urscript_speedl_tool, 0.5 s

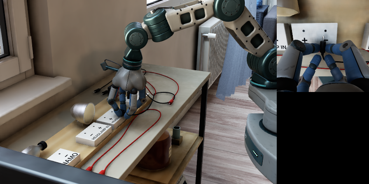R -41 520 1130, -13 99 6, 93 10 35, 21, tips 0 -21 157, 20 0 157, 0 19 157, -19 0 157. Base. Camera 576, 0 37 93, 100 0 0

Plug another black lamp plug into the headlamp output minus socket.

speedl(in_tool([-0.002, 0.002, 0.014, 0.29, 0.29, 0.00]), a=5)
rq_move(217)
set_thumb([0.000, 0.000, 0.000])
set_index([0.000, 0.000, 0.000])
set_middle([0.000, 0.004, -0.001])
set_ring([0.000, 0.000, 0.000])
set_base([0.000, 0.000, 0.000])
